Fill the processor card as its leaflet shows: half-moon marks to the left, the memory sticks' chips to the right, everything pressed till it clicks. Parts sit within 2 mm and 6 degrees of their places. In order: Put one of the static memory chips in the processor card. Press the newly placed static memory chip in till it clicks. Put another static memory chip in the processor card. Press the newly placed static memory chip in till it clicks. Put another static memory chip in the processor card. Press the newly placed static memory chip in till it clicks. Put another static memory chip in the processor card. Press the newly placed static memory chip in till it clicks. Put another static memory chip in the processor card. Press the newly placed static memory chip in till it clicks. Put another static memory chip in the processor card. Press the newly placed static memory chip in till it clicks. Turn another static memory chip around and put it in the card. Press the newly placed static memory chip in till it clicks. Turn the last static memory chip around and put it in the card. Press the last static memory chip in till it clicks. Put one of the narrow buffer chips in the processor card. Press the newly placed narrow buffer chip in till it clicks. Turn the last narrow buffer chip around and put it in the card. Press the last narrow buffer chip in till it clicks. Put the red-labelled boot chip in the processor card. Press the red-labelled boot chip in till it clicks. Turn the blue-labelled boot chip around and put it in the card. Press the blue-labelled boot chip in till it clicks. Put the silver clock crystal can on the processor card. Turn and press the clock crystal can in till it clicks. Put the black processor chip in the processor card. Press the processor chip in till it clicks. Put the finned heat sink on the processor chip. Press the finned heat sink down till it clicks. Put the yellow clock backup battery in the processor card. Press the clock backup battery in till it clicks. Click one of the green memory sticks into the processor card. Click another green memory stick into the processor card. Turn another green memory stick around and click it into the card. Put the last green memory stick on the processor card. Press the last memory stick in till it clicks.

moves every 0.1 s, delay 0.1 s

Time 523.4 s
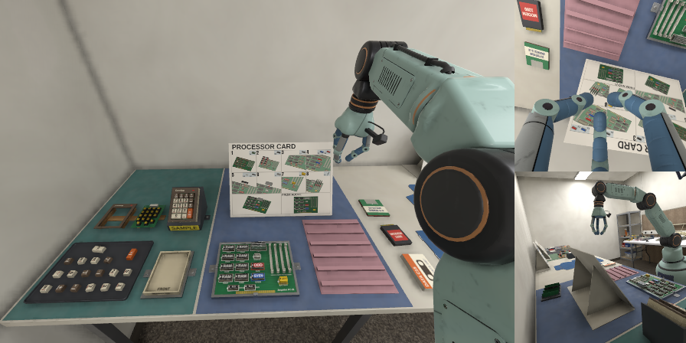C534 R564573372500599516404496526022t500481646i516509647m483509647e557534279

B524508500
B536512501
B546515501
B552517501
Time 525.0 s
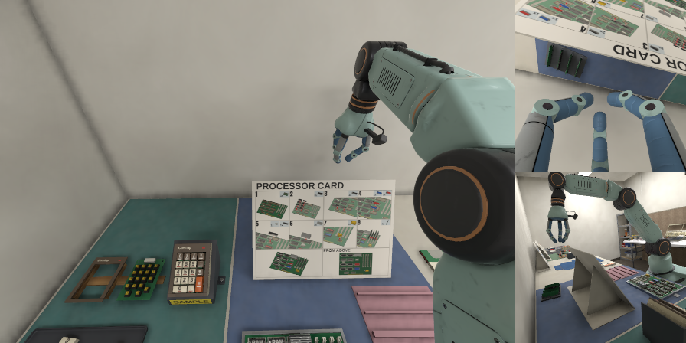C535 R564573372500599516404496526022t500481646i516509647m483509647e556534279

hold
hold
hold
hold
R500502502
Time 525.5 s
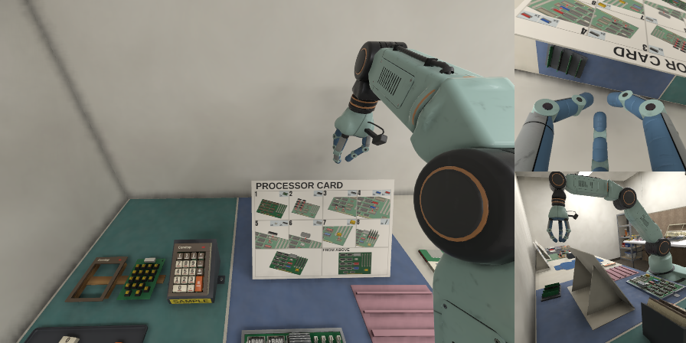C534 R564573372500599516404496526022t500481646i516509647m483509647e557534279

R501505506500498499500
R503510511500497499500
R505516517501496499500
R507523523501494498500
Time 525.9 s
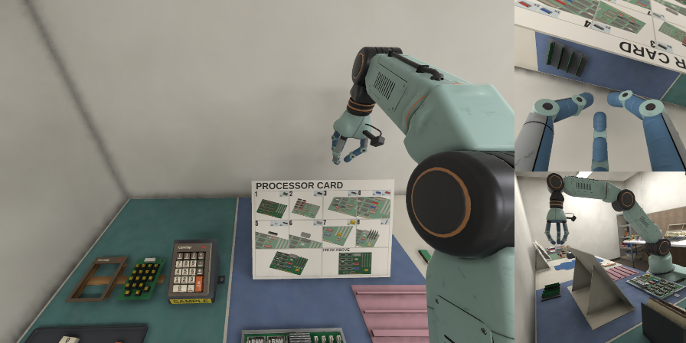C534 R565576376500599516403497523022t500481646i516509647m483509647e557536281

R509531529501492497500
R513540532500492497500
R516546532500493497500
R518550527499496498500
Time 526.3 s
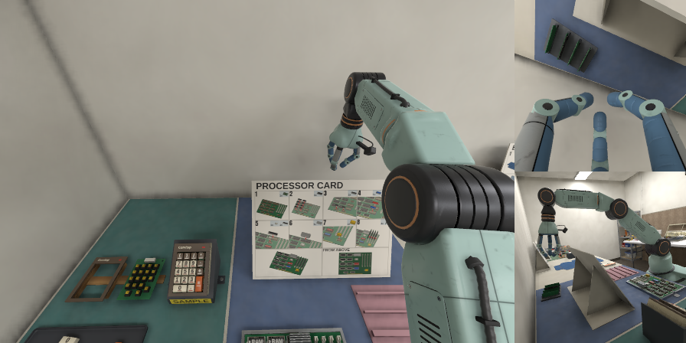C534 R570591388503599516401501512022t500481646i516509647m483509647e559546292

R520552520
R521554513498501501500
R521554507497503501500
R518550503498504501500
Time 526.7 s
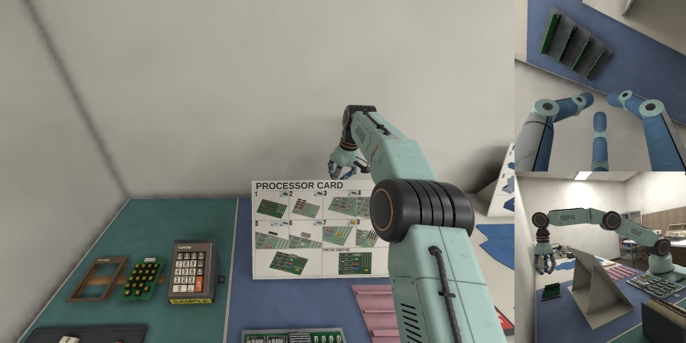C534 R578614396503599513401501511022t500481646i516509647m483509647e563560302

R514545500499504501500
R509536499499503501500
R504527499
R501517500500501500500
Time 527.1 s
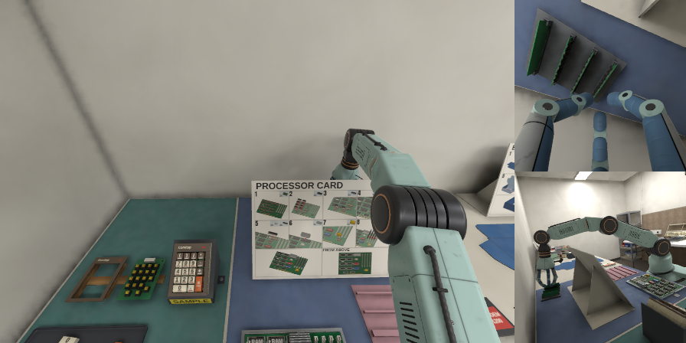C534 R584632396502599511401500516022t500481646i516509647m483509647e566565304

R500510500
R500504500
hold
hold
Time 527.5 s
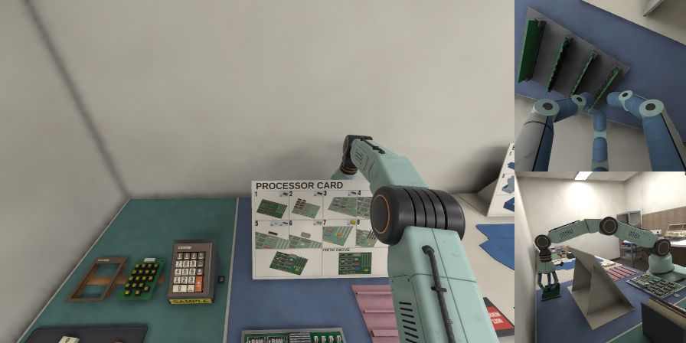C534 R584636396502599511401500516022t500481646i516509647m483509647e567566305

hold
R500505500
R500511500
R500513500499500500500
R500512500
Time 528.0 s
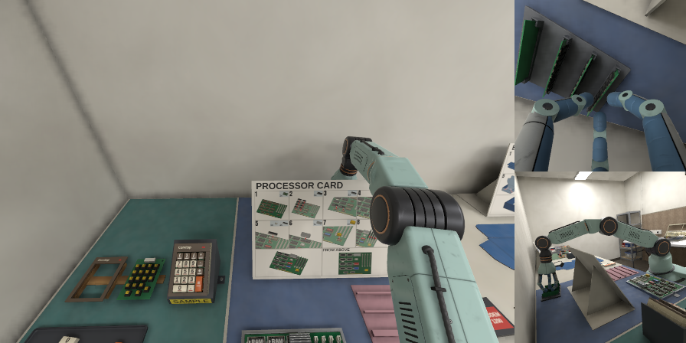C534 R584638396502599511401500516022t500481646i516509647m483509647e567566305

R500510500
R500507500
hold
hold
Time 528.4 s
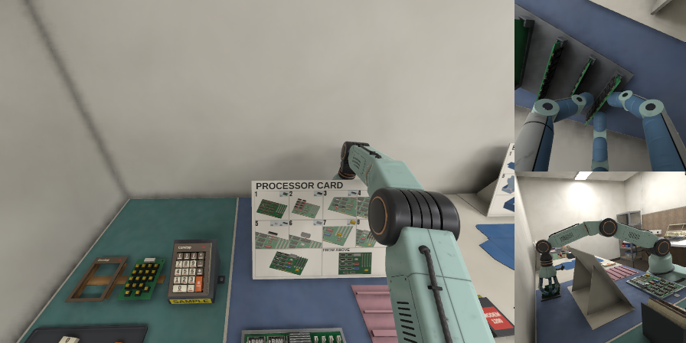C534 R584642396502599510401500516022t500481646i516509647m483509647e567568306

Rt500504500i496498500m505497500
hold
Rt500504500i496497500m505497500
Rt500504500i495497500m506497499
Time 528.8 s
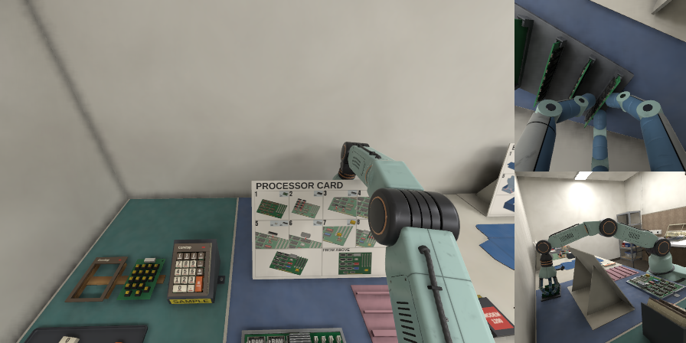C534 R584643396502599510401500516015t500485646i514508647m487507647e567568306

Rt500504500i495497500m501500499
Rt500504500i495497499
Rt500504500i494496499
Rt500499500
Rt500499500i494496499
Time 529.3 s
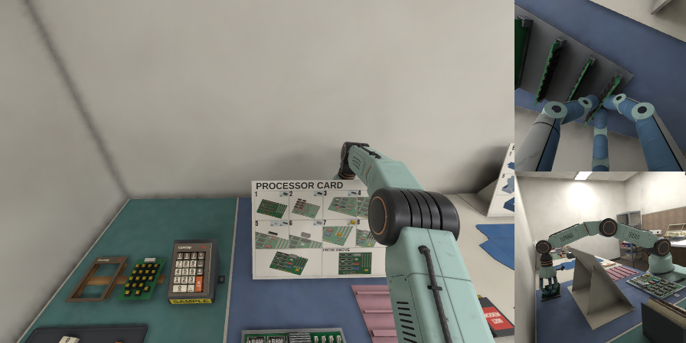C534 R584643396502599510401500516008t500489647i509506648m488507646e567568306

Rt500506497i492494495m506496497
Rt500517491i481487485m518489488
Rt500525484i472482474m527484478
Rt500526483i473481473m526484478
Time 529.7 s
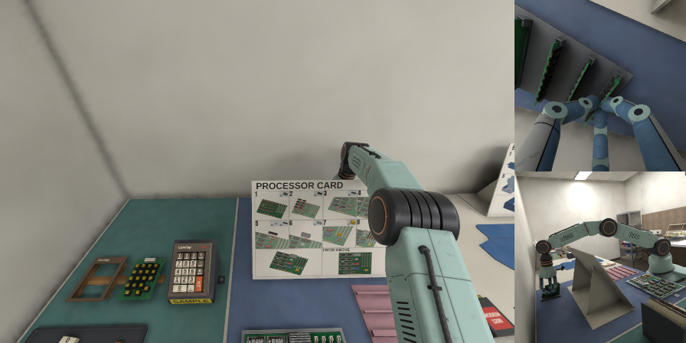C534 R584643396502599510401500516001t500490646i505505646m492505644e567568306

R500498500t500525484i474481475
R500495500t500524484
R500492500
R500490500
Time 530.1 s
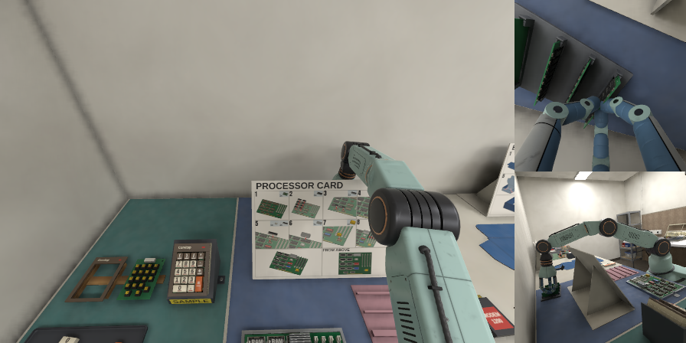C534 R584642396502599510401500516000t500492646i504505645m494505644e567568306

R500491500
R500494501
R500497500
hold
